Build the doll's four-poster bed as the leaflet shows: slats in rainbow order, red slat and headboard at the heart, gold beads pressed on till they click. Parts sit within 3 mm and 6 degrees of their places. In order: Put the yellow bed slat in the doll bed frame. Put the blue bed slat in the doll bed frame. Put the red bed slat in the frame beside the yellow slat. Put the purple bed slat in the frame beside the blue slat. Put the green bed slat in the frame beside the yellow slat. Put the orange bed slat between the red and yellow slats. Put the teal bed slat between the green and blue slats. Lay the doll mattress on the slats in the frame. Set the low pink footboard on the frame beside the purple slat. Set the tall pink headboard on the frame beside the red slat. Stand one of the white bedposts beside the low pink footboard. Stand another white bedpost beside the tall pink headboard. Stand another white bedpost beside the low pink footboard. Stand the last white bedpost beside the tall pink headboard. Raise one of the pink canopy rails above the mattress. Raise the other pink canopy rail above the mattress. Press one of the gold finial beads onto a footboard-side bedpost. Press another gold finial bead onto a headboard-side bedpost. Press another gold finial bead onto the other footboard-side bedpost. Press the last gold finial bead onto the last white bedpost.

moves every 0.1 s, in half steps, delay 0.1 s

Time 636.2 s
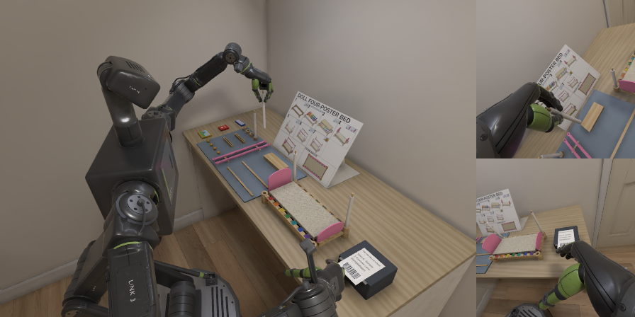C535 R531665363466565568594518530096t515488623i521606624m504606625r487607622l472604602e454630293 L514627535504600501400504500004t515463625i524445625m506443626r490460563l479461557e427621555

L522512396498524499500
L522512396500522500500
L523514397500522500500
L523512397498524499500
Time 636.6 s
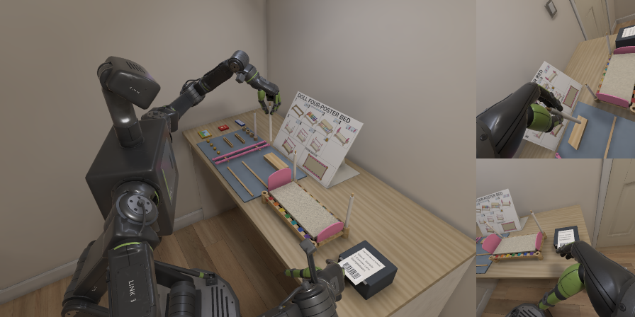C535 R531665363466565568594518530096t515488623i521606624m504606625r487607622l472604602e454630293 L519630512504600500402504517004t515463625i524445625m506443626r490460563l479461557e438623553

L522512396498524499500e563504475
L519512397500522500500
L520512395500524500500
L522512396498524499500
